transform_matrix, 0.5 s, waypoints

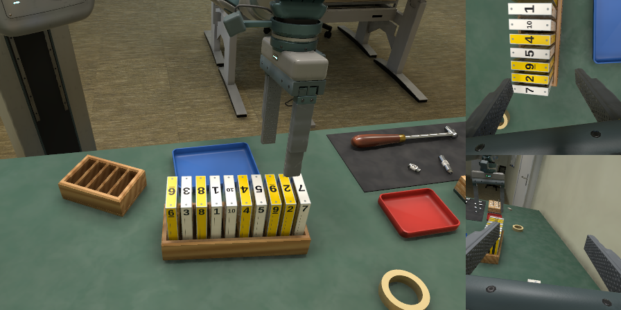R 540 -424 1097, 79 61 -7, 61 -78 13, 128. L 774 45 947, 11 -13 -99, -84 51 -16, 94. Camera 1038 -361 1327, -52 58 -63, 72 69 5
right matrix: -0.024 0.611 0.791 0.540 0.146 -0.781 0.607 -0.424 0.989 0.130 -0.071 1.097; gripper: 0.128
left matrix: -0.523 -0.845 0.113 0.774 -0.851 0.510 -0.128 0.045 0.050 -0.163 -0.985 0.947; gripper: 0.094

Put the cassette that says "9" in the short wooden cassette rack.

right matrix: -0.025 0.611 0.791 0.540 0.147 -0.780 0.608 -0.423 0.989 0.132 -0.070 1.098
left matrix: -0.656 -0.754 0.003 0.793 -0.754 0.656 -0.004 0.015 0.001 -0.004 -1.000 0.930
